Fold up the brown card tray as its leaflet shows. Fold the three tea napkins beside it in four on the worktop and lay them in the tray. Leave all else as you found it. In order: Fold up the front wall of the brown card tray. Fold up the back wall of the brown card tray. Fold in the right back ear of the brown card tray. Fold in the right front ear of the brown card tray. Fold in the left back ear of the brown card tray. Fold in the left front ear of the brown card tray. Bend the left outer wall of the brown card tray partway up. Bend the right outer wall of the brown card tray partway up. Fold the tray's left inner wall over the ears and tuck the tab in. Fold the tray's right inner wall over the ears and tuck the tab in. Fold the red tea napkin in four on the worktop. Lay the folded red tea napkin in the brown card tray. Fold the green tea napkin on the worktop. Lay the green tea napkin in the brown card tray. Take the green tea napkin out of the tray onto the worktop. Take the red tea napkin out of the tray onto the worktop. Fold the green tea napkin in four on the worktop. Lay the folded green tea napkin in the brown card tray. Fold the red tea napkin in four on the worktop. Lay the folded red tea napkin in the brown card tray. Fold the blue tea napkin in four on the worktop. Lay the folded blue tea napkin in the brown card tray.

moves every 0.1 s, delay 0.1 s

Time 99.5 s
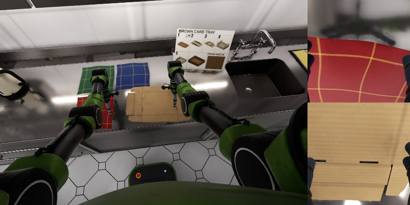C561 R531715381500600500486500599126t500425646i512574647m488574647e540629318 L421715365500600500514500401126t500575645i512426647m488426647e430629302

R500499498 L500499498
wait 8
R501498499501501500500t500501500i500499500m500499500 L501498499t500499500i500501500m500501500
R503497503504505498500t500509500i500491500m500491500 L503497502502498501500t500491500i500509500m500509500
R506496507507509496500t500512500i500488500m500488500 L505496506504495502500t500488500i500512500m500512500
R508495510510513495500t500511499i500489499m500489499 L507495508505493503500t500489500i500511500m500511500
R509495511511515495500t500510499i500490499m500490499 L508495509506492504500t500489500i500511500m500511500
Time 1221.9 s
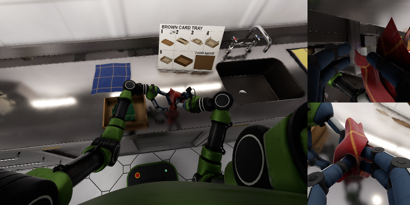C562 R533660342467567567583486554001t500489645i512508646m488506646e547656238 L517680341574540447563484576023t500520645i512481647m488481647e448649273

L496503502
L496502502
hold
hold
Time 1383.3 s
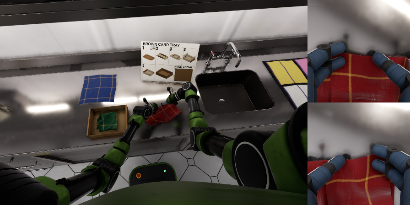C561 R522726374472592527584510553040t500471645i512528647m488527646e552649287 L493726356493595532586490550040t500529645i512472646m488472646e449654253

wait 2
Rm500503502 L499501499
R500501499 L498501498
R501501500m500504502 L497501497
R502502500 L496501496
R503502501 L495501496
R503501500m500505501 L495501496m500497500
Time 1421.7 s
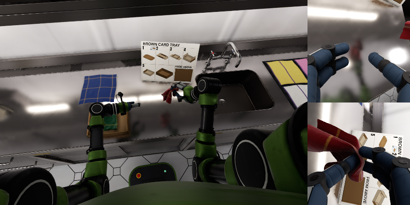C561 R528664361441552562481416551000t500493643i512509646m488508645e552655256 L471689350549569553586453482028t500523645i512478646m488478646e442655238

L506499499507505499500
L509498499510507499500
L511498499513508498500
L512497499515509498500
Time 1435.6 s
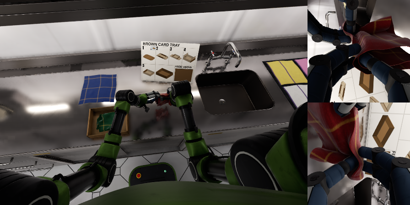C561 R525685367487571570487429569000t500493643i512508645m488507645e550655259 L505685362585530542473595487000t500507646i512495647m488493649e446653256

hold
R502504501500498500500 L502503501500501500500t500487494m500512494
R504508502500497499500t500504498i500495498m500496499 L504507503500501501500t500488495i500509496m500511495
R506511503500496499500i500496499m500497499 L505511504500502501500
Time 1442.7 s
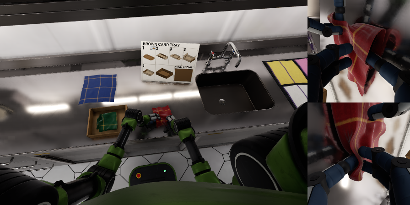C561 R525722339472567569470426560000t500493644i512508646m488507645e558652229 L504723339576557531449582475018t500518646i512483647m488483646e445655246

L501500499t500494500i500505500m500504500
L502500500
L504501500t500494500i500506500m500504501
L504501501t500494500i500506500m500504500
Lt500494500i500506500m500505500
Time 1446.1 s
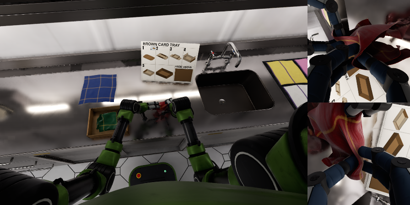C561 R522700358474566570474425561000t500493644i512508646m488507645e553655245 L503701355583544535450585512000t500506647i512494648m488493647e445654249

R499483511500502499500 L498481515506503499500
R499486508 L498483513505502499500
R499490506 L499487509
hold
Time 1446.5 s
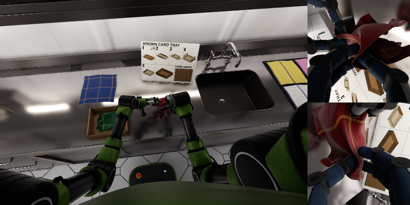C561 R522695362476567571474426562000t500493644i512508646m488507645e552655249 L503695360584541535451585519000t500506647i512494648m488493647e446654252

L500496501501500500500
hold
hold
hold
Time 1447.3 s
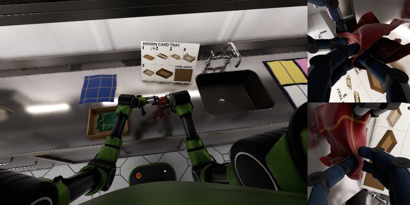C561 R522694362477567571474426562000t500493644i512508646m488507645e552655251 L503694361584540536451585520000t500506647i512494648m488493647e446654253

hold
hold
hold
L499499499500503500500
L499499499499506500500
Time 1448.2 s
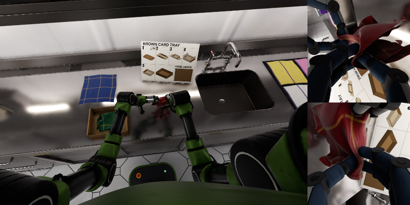C561 R522694362476567571474426562000t500493644i512508646m488507645e552655251 L503694361587541526453585524000t500506647i512494648m488493647e446653256

L498498499497516499500
L498498499497515499500
L499499499498513500500
L499499499498511500500
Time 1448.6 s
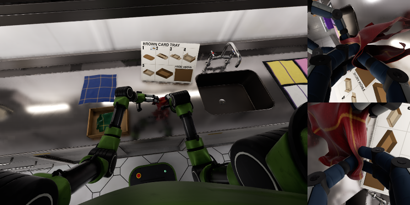C561 R522694362476567571474426562000t500493644i512508646m488507645e552655250 L502694360591541510458586528000t500506647i512494648m488493647e446651263

L499498499499508500500
hold
hold
hold
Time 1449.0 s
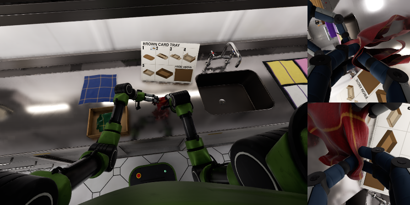C561 R522694362476567571474426562000t500493644i512508646m488507645e552655250 L502693360591541502461587530000t500506647i512494648m488493647e447650268

hold
hold
hold
hold
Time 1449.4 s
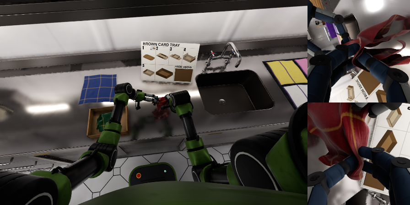C561 R522694362476567571474426562000t500493644i512508646m488507645e552655250 L502693360591541502461587530000t500506647i512494648m488493647e447650268

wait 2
L500500499499496500500
L500500499498492499500
L500500498497488499500
L500500498497485498500
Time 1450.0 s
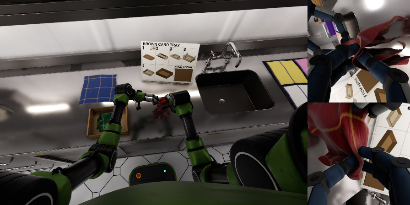C561 R522694362476567571474426562000t500493644i512508646m488507645e552655250 L502694360591540505460587527000t500506647i512494648m488493647e447650267

L500499498497483498500
L500500498496480497500
L500499498496478497500
L500499498495477497500
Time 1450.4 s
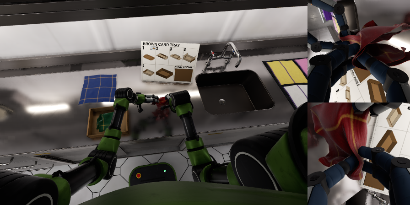C561 R522694362477567571474426562000t500493644i512508646m488507645e552655250 L502694361590539521458589516000t500506647i512494648m488493647e446652262

L501499498495477497500
L501499498496478497500
L501500498496480497500
L500500498497481497500
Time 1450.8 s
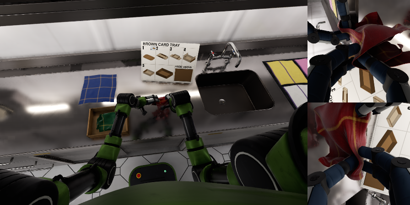C561 R522694362477567571474426562000t500493644i512508646m488507645e552655251 L502694361583538540458591501000t500506647i512494648m488493647e446653254

L500499499497484498500
L500499499497486498500
L500499499
L500499499499495499500
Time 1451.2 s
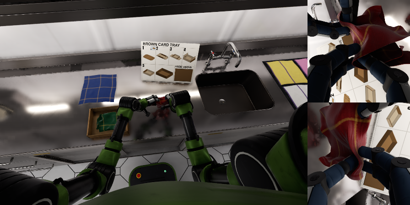C561 R522694362476567571474426562000t500493644i512508646m488507645e552655251 L502694361577538552461592492000t500506647i512494648m488493647e446654250

hold
L500500499500499500500
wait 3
R500503499 L500503498501502501500
R500506499 L500507498502503501500
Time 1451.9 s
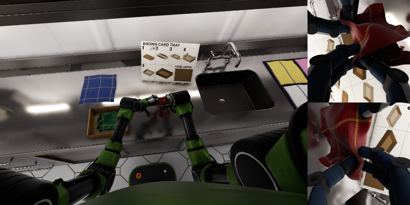C561 R522694362476567571474426562000t500493644i512508646m488507645e552655251 L502694361575537555462592489000t500506647i512494648m488493647e446654249

R500509499 L501510498502505502500
R500510499 L501511499503505502500
R500511499 L501511499503506502500
R501511498 L501512498504506503500
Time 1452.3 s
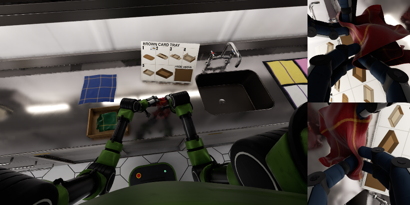C561 R522696362476567571474426562000t500493644i512508646m488507645e552655250 L503696361576538553460591493000t500506647i512494648m488493647e446654249

R502511498500501501500 L503511497505506504500
R504511496501501501500 L505511495506505505500
R507510494502500501500 L508510494507504506500
R510510492503500501500 L510510492507504507500
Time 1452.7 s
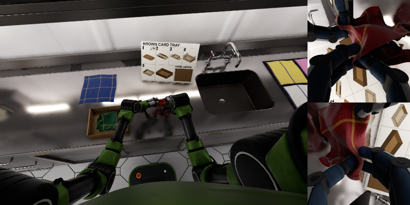C561 R523700362477567571475425562000t500493644i512508646m488507645e552655250 L503700360578538550456590499000t500506647i512494648m488493647e446654249

R512511490504500502500 L512511490508504507500
R513512488504500502500 L512511488509505508500
R512513486505500502500 L511513486510506509500
R510514484505500502500 L510513485511506510500
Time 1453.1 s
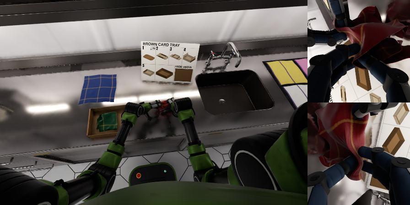C561 R526703360475564573476423559000t500493644i512508646m488507645e553655245 L507704358577540549450586509000t500506647i512494648m488493647e446655247

R509515482505500502500 L509514483511507510500
R509516480505500502500 L509515481512507511500
R508516479505500501500 L508515479512508511500
R507516477505500501500 L507515478513508511500
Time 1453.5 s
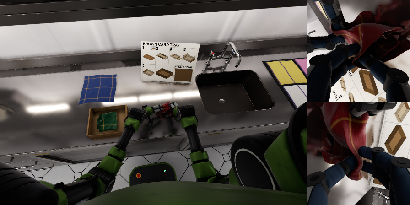C561 R529708355474559576478419555000t500493644i512508646m488507645e554654237 L510708353576543548442578522000t500506647i512494648m488493647e445655244

R506516477504500501500 L506515477513508511500
R505516477504500502500 L504515477513508511500
R504515477 L504515477512508510500
R503515477503500501500 L503515477511508510500
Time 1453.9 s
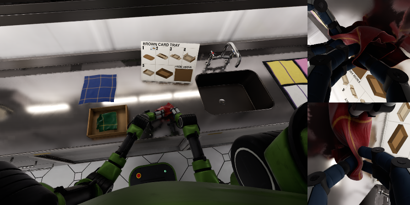C561 R531713349473555579479417551000t500493644i512508646m488507645e555652230 L512713347575545548436567538000t500506647i512494648m488493647e443655239

R503513478 L503513478511508509500
R503512479502500501500 L503512479510507509500
R502511482 L502511482510506508500
R502509485 L502510485509506507500
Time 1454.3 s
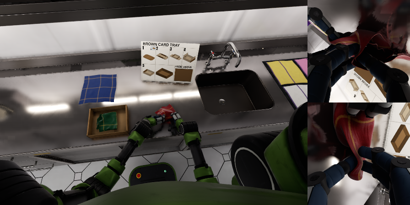C561 R532718342472553580480415549000t500493644i512508646m488507645e555651223 L513718341574547547433555550000t500506647i512494648m488493647e441655235

R501508489500500500500 L501508488507505506500
R501506491498500499500 L501506491505504505500
R501505493497500498500 L500505493503503504500
R501504495496500498500 L500505494503502503500
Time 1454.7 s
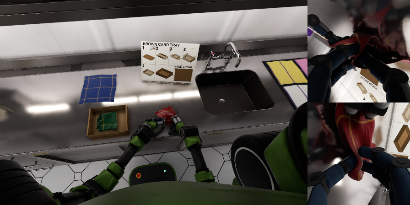C561 R533721338472553580480415549000t500493644i512508646m488507645e556650221 L514721337574549547433545558000t500506647i512494648m488493647e440655233

R500503496496500498500 L500504495503502503500
R500503497 L500504496
R500502497498500499500
L500501498501501501500
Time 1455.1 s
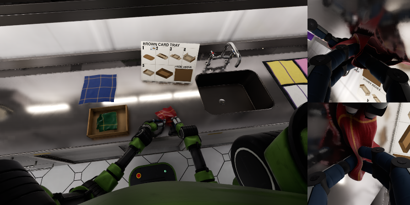C561 R533722337473556578479418552000t500493644i512508646m488507645e556650221 L514722335573550547433541561000t500506647i512494649m488493647e439655232

L500500499
hold
hold
hold
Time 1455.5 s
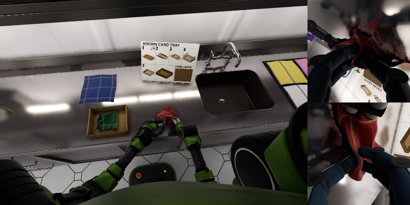C561 R533722337474557578478418553000t500493644i512508646m488507645e556650221 L514723335573550547433540562000t500506647i512494649m488493647e439655232

Rt500501499i500498499m500499500
Rt500495501i500504500m500504501
Rt500489501i500510500m500510501
Rt500487502i500512501m500512501
Rt500491501
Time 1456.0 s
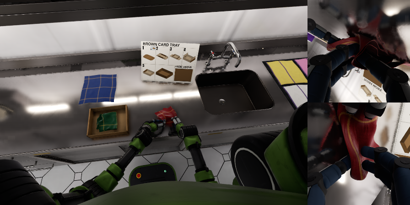C561 R533722337474557578478418553011t500486645i512513646m488513646e556650221 L514723335573550547433540562000t500506647i512494648m488493647e439655232

hold
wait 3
R500499500
R500498500
hold
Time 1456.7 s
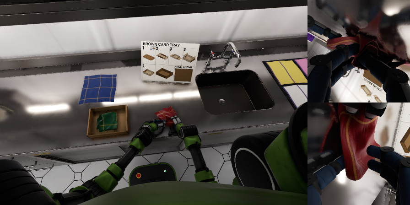C561 R533722337474557578478418553024t500479646i512520647m488520646e556650221 L514723335573550547433540562000t500506647i512494648m488493647e439655232

R499497499
hold
R500496496
R502494493
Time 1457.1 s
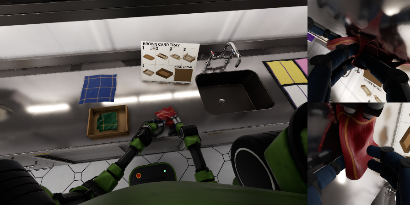C561 R533722337474557578478418553024t500479646i512520647m488520646e556650221 L514723335573550547433540562000t500506647i512494648m488493647e439655232

R504491489
R505488485
R506487484
R506487484
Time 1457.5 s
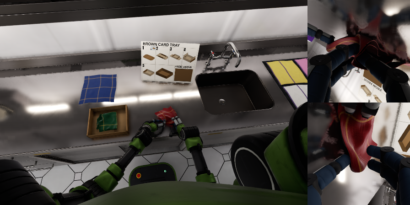C561 R534719333474557578478418553024t500479646i512520647m488520646e556649218 L514723335573550547433540562000t500506647i512494648m488493647e439655232

R507488489500498500500
R509491493500492501500
R511493498500487502500
R513495501501483502500
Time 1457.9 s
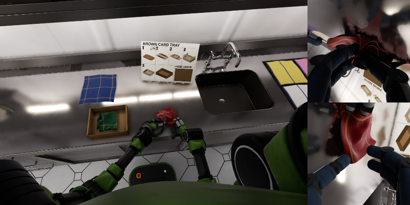C561 R536716330470557576476418552024t500479646i512520647m488520646e555647214 L514723335573550547433540562000t500506647i512494648m488493647e439655233

R513495503501482502500
R511496502501486501500
hold
hold
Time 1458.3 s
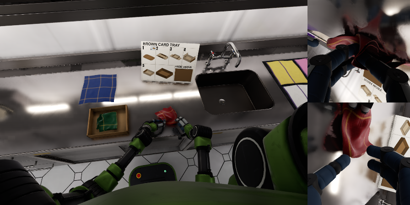C561 R540714331456556570470417547024t500479646i512520647m488520646e546648217 L514723335573550547433540562000t500506647i512494648m488493647e439655232

hold
hold
hold
R501497505500499500500
R503495510501498501500
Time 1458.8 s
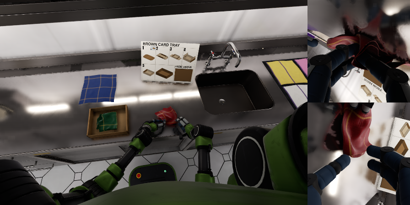C561 R540714331455556570469417546024t500479646i512520647m488520646e545648217 L514723335573550547433540562000t500506647i512494648m488493647e439655232

R504493514
R506492516501497501500
R506492517500497500500
R507492517500496500500
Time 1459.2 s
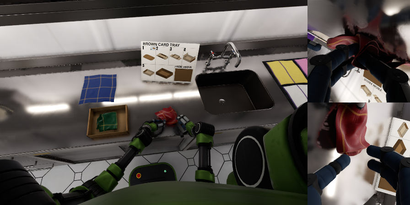C561 R541713334453555569469417545024t500479646i512520647m488520646e545649221 L514723335573550547433540562000t500506647i512494648m488493647e439655232

R508494516500497501500
R509495514501496501500
R511498511501492502500
R513500509501486502500
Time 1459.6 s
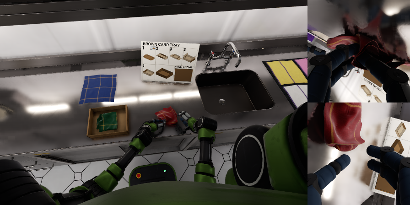C561 R544711340450555568467416544024t500479646i512520647m488520646e545651227 L514723335573550547433540562000t500506647i512494648m488493647e439655232

R516503507502481502500
R517505506502478502500
R516507505503477502500
R514508503502476502500
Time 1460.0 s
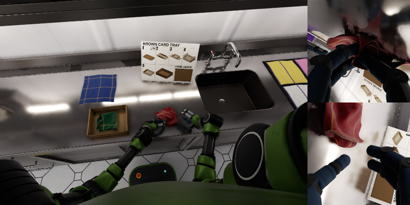C561 R548711342438552559462415536024t500479646i512520647m488520646e545654236 L514723335573550547433540562000t500506647i512494648m488493647e439655232

R510508501502477503500
R507507499502478503500
R505506497501479503500
R504506495501481502500
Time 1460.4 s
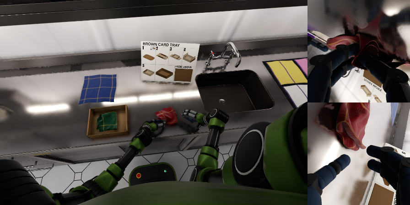C561 R551714343424549543458413524024t500479646i512520647m488520646e548655247 L514723335573550547433540562000t500506647i512494648m488493647e439655232

R503505493501483502500
R502505492501485502500
R502504492501486502500
R501504492501487502500 L499499499
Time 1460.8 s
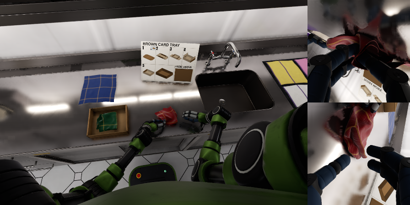C561 R552716341417547529456412516024t500479646i512520647m488520646e552655253 L514723335573550547433540562000t500506647i512494648m488493647e439655232

R501502494501491501500
hold
hold
hold
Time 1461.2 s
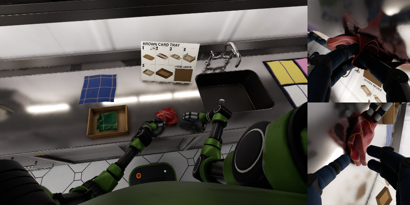C561 R552717339413545518456411509024t500479646i512520647m488520646e553655256 L514723335573550547433540562000t500506647i512494648m488493647e439655232

hold
R499501497499500499500t500496500i500504500m500504500
R498503496497501499500t500495500i500505500m500505500
R496504495496502498500
R495505494496502498500
